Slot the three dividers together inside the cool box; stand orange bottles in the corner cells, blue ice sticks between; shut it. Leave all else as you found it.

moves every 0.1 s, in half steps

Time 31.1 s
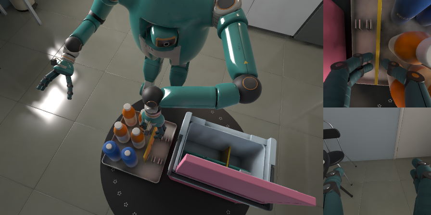C563 R384686365471534411405500531126t500425646i512574647m488574647e413682489 L494692319499598481406506532014t500516645i512485646m488485646e569624333

L500518500503498499500
L500510500
hold
hold
L500500500t500495500i500504500m500504500
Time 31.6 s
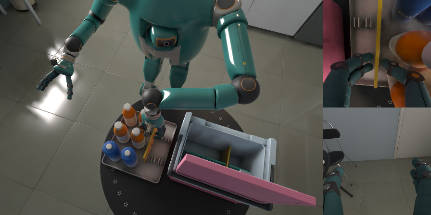C563 R384686365471534411405500531126t500425646i512574647m488574647e413682489 L494694319500598482405506532014t500516645i512485646m488485646e568626333

hold
Lt500495500i500504500m500504500
Lt500495500i500505500m500504500
Lt500495500m500504500
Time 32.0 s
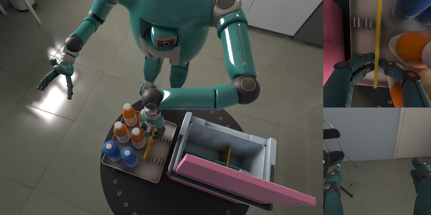C563 R384686365471534411405500531126t500425646i512574647m488574647e413682489 L494694319500598482405506532004t500510646i512489647m488490646e568626333

Lt500500499i500505500m500501500
Lt500491495i500506497m500506497
Lt500482491i500513494m500513494
Lt500475486i500517491m500518491
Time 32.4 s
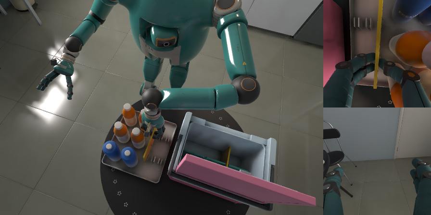C563 R384686365471534411405500531126t500425646i512574647m488574647e413682489 L494694319500598482405506532001t500509645i512491646m488491646e569626333

hold
L500490500i500518491
L500472500m500518491
L500448500
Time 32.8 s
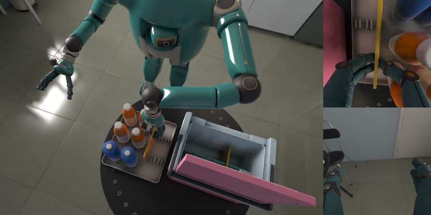C563 R384686365471534411405500531126t500425646i512574647m488574647e413682489 L494690319500598481405506532000t500508645i512491646m488491646e569624333

L502428501
L503408503e505444498
L506390507
L508378508
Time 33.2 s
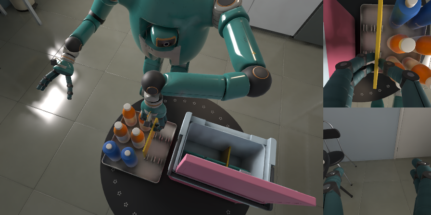C563 R384686365471534411405500531126t500425646i512574647m488574647e413682489 L495668320499598481405506532000t500508645i512491646m488491646e570613332

L509378510
L509376510
L512374507
L527382503e515432515
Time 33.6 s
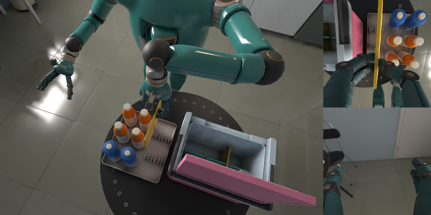C563 R384686365471534411405500531126t500425646i512574647m488574647e413682489 L498640322499598481405506532000t500508645i512491646m488491646e572599334

L552394494e542428524
L579420481502500501500e568448529
L602454469
L616482462
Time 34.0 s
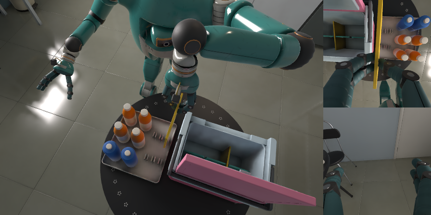C563 R384686365471534411405500531126t500425646i512574647m488574647e413682489 L517626317499598482405505532000t500508645i512491646m488491646e586589340

L620494457501500498500
L619498459
L617500458
L602514458
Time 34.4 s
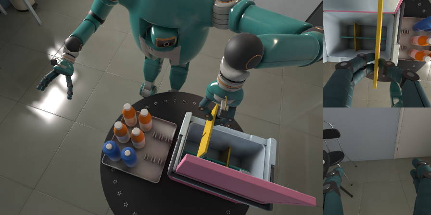C563 R384686365471534411405500531126t500425646i512574647m488574647e413682489 L543626307499598482405505532000t500508645i512491646m488491646e605591348

L571538460
L537550468e524512514
L511544479
L501526487
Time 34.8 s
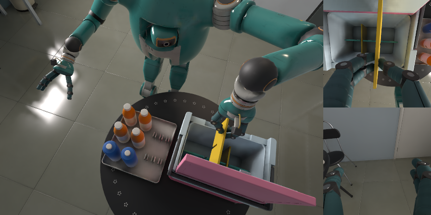C563 R384686365471534411405500531126t500425646i512574647m488574647e413682489 L550635301500598482405505532000t500508645i512491646m488491646e611594351

L497512497
L498502499
hold
Lt500478487i500519490
L499508502498500499500
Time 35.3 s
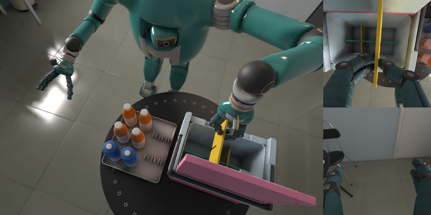C563 R384686365471534411405500531126t500425646i512574647m488574647e413682489 L550636301500598482405505532000t500508645i512491646m488491646e611594351

L497526501496498498500
L498546499496496498500
L499562502
L500570500498498499500
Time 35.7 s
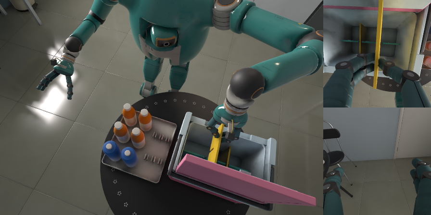C563 R384686365471534411405500531126t500425646i512574647m488574647e413682489 L549645301501598480405507530000t500508645i512491646m488491646e612597351

L500568500
L500560500
L500546500
L498526499
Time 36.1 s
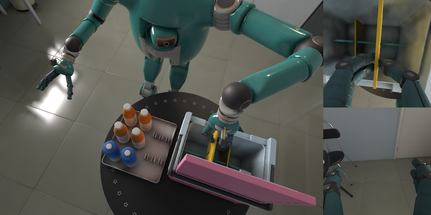C563 R384686365471534411405500531126t500425646i512574647m488574647e413682489 L549658301501598480405507529000t500508645i512491646m488491646e613602351

L500510500
hold
hold
hold
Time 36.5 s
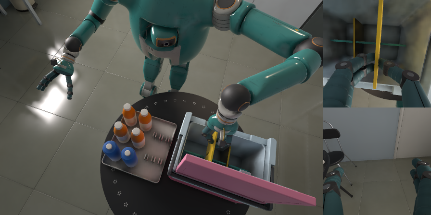C563 R384686365471534411405500531126t500425646i512574647m488574647e413682489 L549659301501598479405507530000t500508645i512491646m488491646e613602351

L500510500
L500520500499500502500
L500530500
L500536500
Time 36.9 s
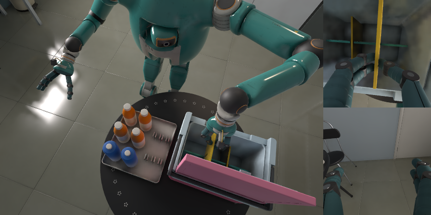C563 R384686365471534411405500531126t500425646i512574647m488574647e413682489 L549664300500598479405507530000t500508645i512491646m488491646e613604351

L499544502e499510497
L500550500e499510497
L498550499
L500552500
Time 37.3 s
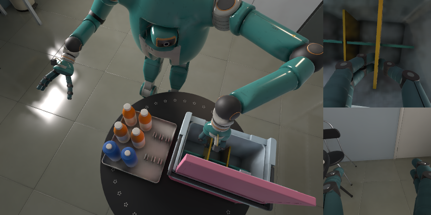C563 R384686365471534411405500531126t500425646i512574647m488574647e413682489 L549675301500598479405507530000t500508645i512491646m488491646e613607350

L502554501
L500550500
L500544500
L500536500
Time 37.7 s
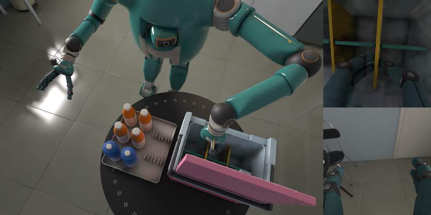C563 R384686365471534411405500531126t500425646i512574647m488574647e413682489 L549686301500598479405506529000t500508645i512491646m488491646e612611349

L500528500
L500522500
L500512500
Lt500479488
hold
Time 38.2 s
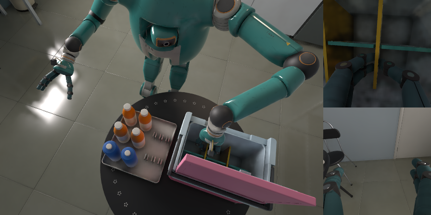C563 R384686365471534411405500531126t500425646i512574647m488574647e413682489 L549690300500598479405506529000t500508645i512491646m488491646e612613348

hold
Lt500489495i500510495m500509496
L500500500497502501500t500499500i500501500m500501500
L500486500t500501500i500499500m500499500
L500466500497500501500t500502500i500498500m500497500
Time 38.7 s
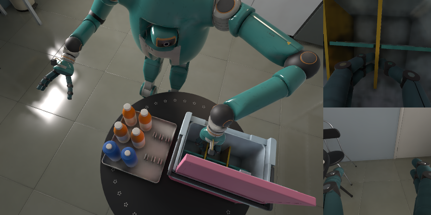C563 R384686365471534411405500531126t500425646i512574647m488574647e413682489 L549687301500598478405506530004t500510645i512489647m488489646e612613349

L494434500497500501500t500503499i500497499m500496499
R500500500 L489408500497504501500t500508500i500492500m500492500
L485386500497506503500t500517500i500484500m500484500
L478376502496508505500t500516501i500485501m500485501e498454506
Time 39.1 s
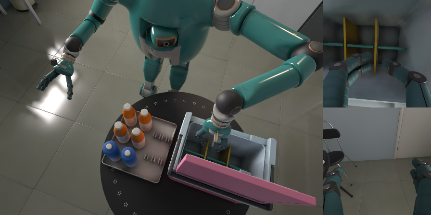C563 R384686365471534411405500531126t500425646i512574647m488574647e413682489 L546666300497597475406505533027t500522645i512479646m488478646e614606350

L456382507493512506500t500511500i500489500e484458496
L431398515491514507500t500505500e477466488
L403432525485518509500
L383464531483522510500
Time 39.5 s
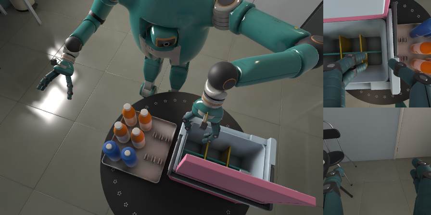C563 R384686365471534411405500531126t500425646i512574647m488574647e413682489 L529647305488594467410504544041t500530645i512471646m488471646e608599348

L378488533482522512500
L375496534481522514500
L375506534482522512500
L378516532482520512500e422516463
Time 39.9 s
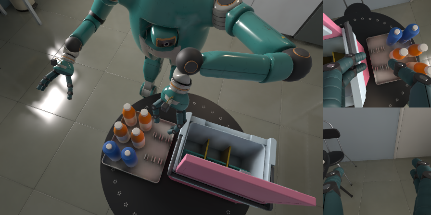C563 R384686365471534411405500531126t500425646i512574647m488574647e413682489 L501647313473587458419503558042t500530645i512471646m488471646e594602339

L388540529484520513500
L404562523485518511500
L427574515488514508500
L447580508491512507500
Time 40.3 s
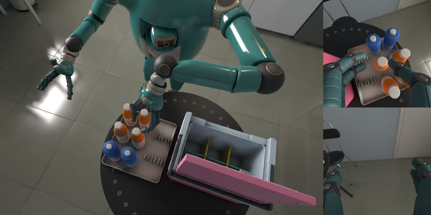C563 R384686365471534411405500531126t500425646i512574647m488574647e412682489 L482660317462580454426504567042t500530645i512471646m488471646e579610334

L468566504493508506500
L482544501497504503500
L493520501
hold
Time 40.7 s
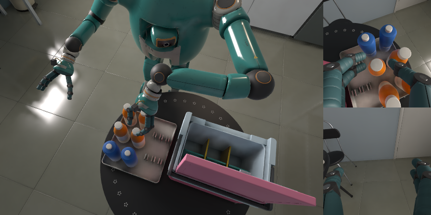C563 R384686365471534411405500531126t500425646i512574647m488574647e412682489 L478668318459578453428504569042t500530645i512471646m488471646e575618333

L500502500
hold
L500502500
L502512501
L502526501
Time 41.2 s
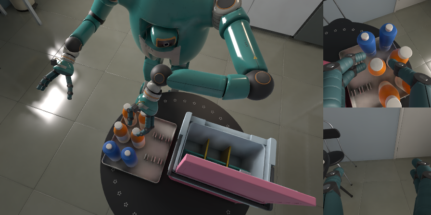C563 R384686365471534411405500531126t500425646i512574647m488574647e412682489 L478670318459578453428504569042t500530645i512471646m488471646e575619333

L500534500500502500500
L500534500
L501530498
L503526499
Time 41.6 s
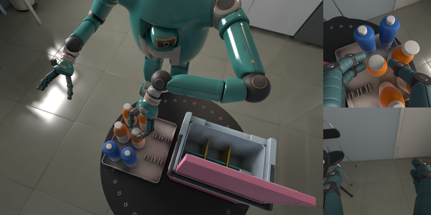C563 R384686365471534411405500531126t500425646i512574647m488574647e412682489 L478677317459578453428504570042t500530645i512471646m488471646e576623333

L502516501
hold
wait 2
Lt500495500i500505500m500505500
hold
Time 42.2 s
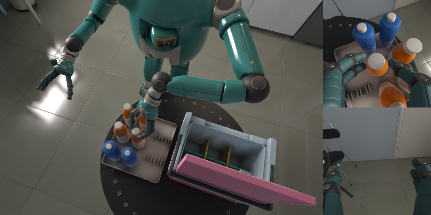C563 R384686365471534411405500531126t500425646i512574647m488574647e412682489 L478679318459578453428504570040t500529645i512472646m488472647e576624333

Lt500495500i500505500m500505500
Lt500495500i500505500m500505500
Lt500495500i500505500m500505500
Lt500495500i500505500m500505500
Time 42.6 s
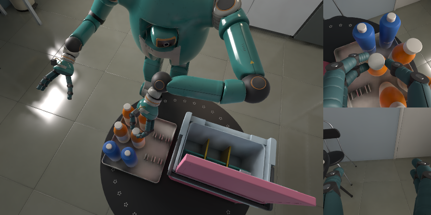C563 R384686365471534411405500531126t500425646i512574647m488574647e412682489 L478679318459578453428504570027t500522645i512478647m488478647e576624333

Lt500500501i500501500m500505500
Lt500496498i500503499m500503499
Lt500487495i500509497m500508497
Lt500480492i500514495m500513495
L498488499t500485494i500511496m500511496
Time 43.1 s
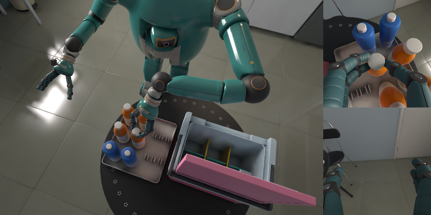C563 R384686365471534411405500531126t500425646i512574647m488574647e412682489 L478679318459579454428504570023t500520645i512480646m488480646e576624333

L500468500i500512496e500474500
L501438498t500485494m500512496e503456499
L503412499500498500500t500483493i500514495m500514495e504446500
L510398496500494500500t500481492i500516495m500515495e506440500
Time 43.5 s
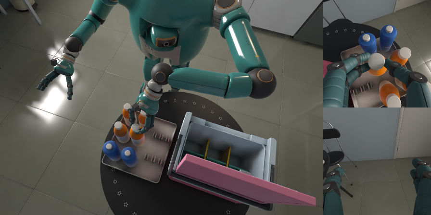C563 R384686365471534411405500531126t500425646i512574647m488574647e413682489 L479664317459578453428504569023t500520645i512480646m488481646e576617333

L519382491500490500500t500480491m500516494e509430504
L527378487503484499500e510428506
L532370485503482499500e512426512
L538372481503480499500e511430515
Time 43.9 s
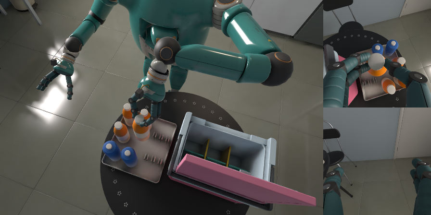C563 R384686365471534411405500531126t500425646i512574647m488574647e413682489 L485637314466579450420503560022t500520645i512480646m488481646e579601335

L543376479501478498500e512432518
L558388475501474498500
L578402468503472499500
L597428460503470499500
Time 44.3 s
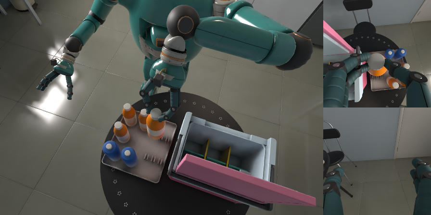C563 R384686365471534411405500531126t500425646i512574647m488574647e413682489 L500614307477580445410503543022t500520645i512480646m488481646e584589339

L611454453501470498500
L617478449501470498500
L619492450500470500500
L620500451500470500500
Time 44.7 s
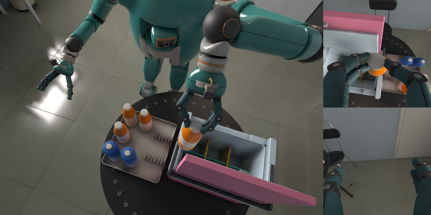C563 R384686365471534411405500531126t500425646i512574647m488574647e413682489 L526610296490581442402503521022t500520645i512480646m488481646e599588345

L622502451501472498500
L622502451501472498500e554502538
L621502449498472499500e547498537
L620502451498472499500
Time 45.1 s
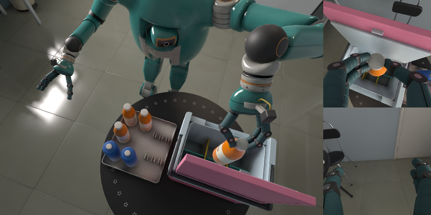C563 R384686365471534411405500531126t500425646i512574647m488574647e413682489 L553611284503581441400503500022t500520645i512480646m488481646e611589353

L620504451501472498500
L606514453501474498500
L580538460500480500500
L548548468498486499500
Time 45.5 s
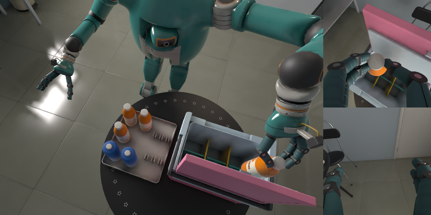C563 R384686365471534411405500531126t500425646i512574647m488574647e413682489 L574617274513581443402504483022t500520645i512480646m488481646e617591357

L518544482
L501530492
L498512499500500500500
L499500502
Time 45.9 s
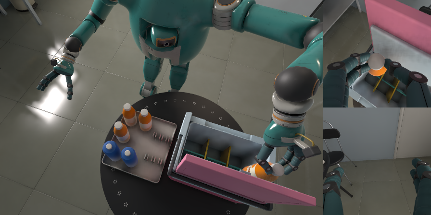C563 R384686365471534411405500531126t500425646i512574647m488574647e413682489 L575622272514581443402504481022t500520645i512480646m488481646e618593357

hold
hold
L499516502
L499540502
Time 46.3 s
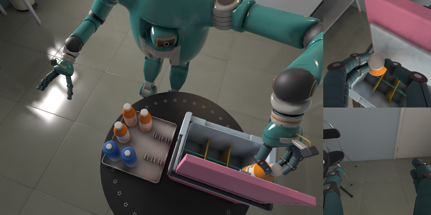C563 R384686365471534411405500531126t500425646i512574647m488574647e413682489 L575625272514581443402504481022t500520645i512480646m488481646e618594357

L499566502498500499500
L500584500
L499596502498500499500
L498598504
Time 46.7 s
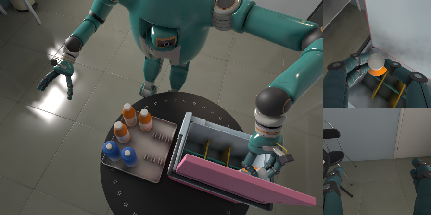C563 R384686365471534411405500531126t500425646i512574647m488574647e413682489 L575645272515580442402504481022t500520645i512480646m488481646e620598358

L498596504t500480492i500517494e503522497
L498592504e502520496
L498584504e499524493
L498574504498500499500e497522492
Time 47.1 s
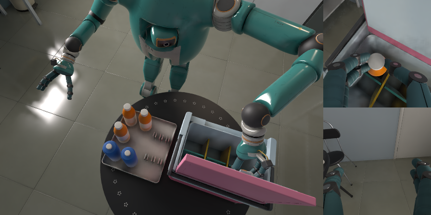C563 R384686365471534411405500531126t500425646i512574647m488574647e413682489 L575665273515580442402504481022t500520645i512480646m488481646e620603357

L498558504
L499538502
L499528502
L499520502
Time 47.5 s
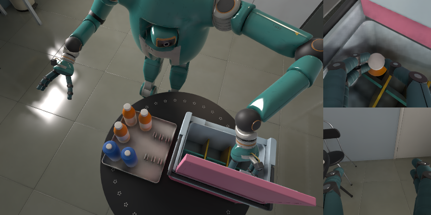C563 R384686365471534411405500531126t500425646i512574647m488574647e413682489 L575674273515580442402504481022t500520645i512480646m488481646e620607356

L499510502
hold
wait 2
L501502498500502500500t500490496i500509497m500508497
L503498499500504500500t500501500i500501500m500501500
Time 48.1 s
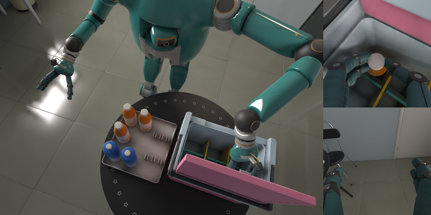C563 R384686365471534411405500531126t500425646i512574647m488574647e413682489 L575674273514580442402504482022t500520645i512480646m488481646e620608356

L502486501500504500500t500502500i500499500m500499500
L498468504t500502500i500497500m500497500
L495440513500506500500t500502500i500496500m500496500
L488422528500510500500t500507500i500493500m500492500
